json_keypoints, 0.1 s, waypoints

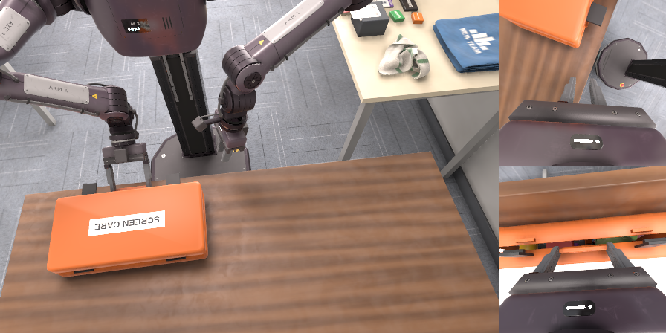R 427 -128 78, 77 1 -64, -1 100 0, 90. L 401 147 163, 6 -25 -97, -97 -26 0, 26. Base. Camera 906 173 939, -50 4 -86, 12 99 -2
{"right": {"points": [334.2, -129.0, 154.5, 426.9, -183.2, 77.8, 426.1, -73.3, 78.0]}, "left": {"points": [393.4, 176.1, 278.7, 378.7, 140.7, 162.7, 423.5, 152.6, 162.6]}, "base": [0.0, 0.0, 0.000]}

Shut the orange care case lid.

{"right": {"points": [333.3, -130.2, 149.6, 424.8, -182.5, 71.7, 424.5, -77.5, 71.7]}, "left": {"points": [392.1, 176.6, 278.2, 377.7, 140.7, 162.3, 422.7, 152.2, 162.4]}, "base": [0.1, 0.1, 0.000]}
